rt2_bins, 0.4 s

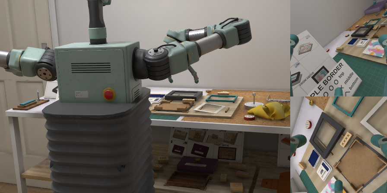R 484 -242 971, 63 -7 -77, -77 8 -64, 122, tips 0 -69 147, 60 35 147, -60 35 147. L 434 317 1029, 65 -75 -10, -74 -66 11, 142, tips 0 82 147, 71 -41 147, -71 -41 147. Base. Camera -1410 -550 1313, 94 25 -22, 25 -97 -5

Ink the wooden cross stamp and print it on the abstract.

0 160 127 93 128 127 130 82 128 134 128 119 123 128 137 123 128 128 128 128 128 128 128 0 128 128 128 128 128 128 128 128 128 128 128 128
